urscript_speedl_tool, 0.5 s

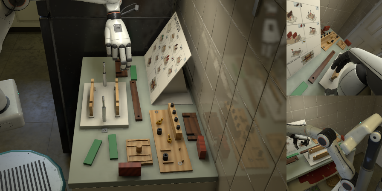R -67 813 1266, 0 100 1, 25 1 -97, 68, tips 21 22 176, 34 111 178, 9 111 178, -14 57 94, -30 55 84. Base. Camera 950, 2 62 78, 100 -3 0

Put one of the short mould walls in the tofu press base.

speedl(in_tool([0.021, -0.093, 0.062, 0.01, 0.00, -1.13]), a=5)
rq_move(128)
set_thumb([0.000, 0.000, 0.000])
set_index([0.000, 0.000, 0.000])
set_middle([0.000, 0.000, 0.000])
set_ring([0.000, 0.000, 0.000])
set_little([0.000, 0.000, 0.000])
set_base([0.000, 0.000, 0.000])
